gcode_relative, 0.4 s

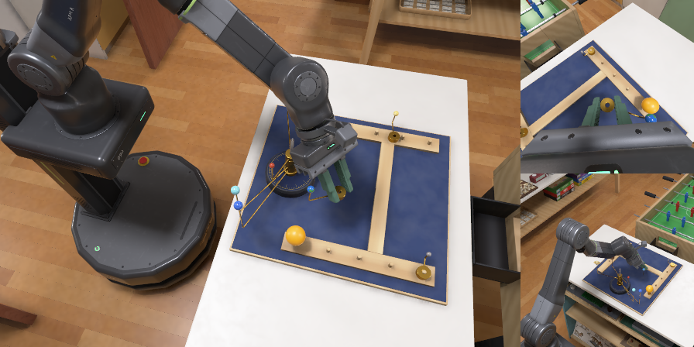R 710 -104 135, 47 -33 -82, -57 -82 0, 25. Camera 682 -452 758, -18 48 -86, 96 28 -4

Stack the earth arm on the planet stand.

G91 G1 X-70.0 Y48.9 Z38.4 A0.1 B0.0 C-14.4 S0.0
